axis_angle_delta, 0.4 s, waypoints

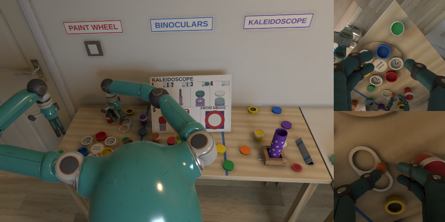R 579 122 42, 0 -1 -100, 66 75 -1, 25, tips 0 -22 146, 12 21 147, -12 20 147. L 390 360 205, -1 0 -100, 88 48 0, 50, tips 0 34 145, 12 -33 146, -12 -33 147. Base. Camera -467 -77 984, 74 -6 -67, -14 -99 -7

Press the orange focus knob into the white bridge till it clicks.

right position: 0.3 0.4 -1.3; rotation: -0.25 -0.96 0.12 0.2; gripper: 2.6; thumb: 0.0 0.0 0.0; index: 0.0 0.0 0.0; middle: 0.0 0.0 0.0
left position: 0.0 0.0 0.0; gripper: 5.1; thumb: 0.0 0.0 0.0; index: 0.0 0.0 0.0; middle: 0.0 0.0 0.0
base: 0.0 0.0 0.0
